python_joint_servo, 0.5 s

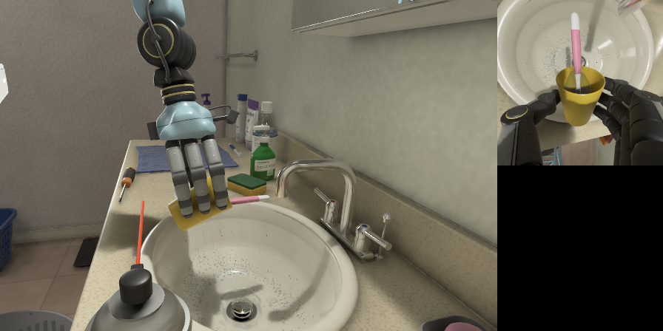R joints 22 38 -19 128 6 1 66, 473 -387 88, 8 -30 -95, -32 -91 26, 61, tips 0 -45 176, 30 41 178, 0 40 178, -30 36 178. Torso joints 570. Camera 250 -875 323, 53 79 -30, 84 -55 4
arm.servo_j([0.380, 0.667, -0.325, 2.239, 0.107, 0.013, 1.159])
arm.gripper.move(0.061)
arm.move_thumb(0.000, -0.045, 0.176)
arm.move_index(0.030, 0.041, 0.178)
arm.move_middle(0.000, 0.040, 0.178)
arm.move_ring(-0.030, 0.036, 0.178)
torso.move(0.570)

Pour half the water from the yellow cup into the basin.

arm.servo_j([0.453, 0.657, -0.257, 2.280, 0.100, -0.093, 1.154])
arm.gripper.move(0.047)
arm.move_thumb(0.000, -0.033, 0.174)
arm.move_index(0.030, 0.036, 0.178)
arm.move_middle(0.000, 0.033, 0.177)
arm.move_ring(-0.030, 0.031, 0.177)
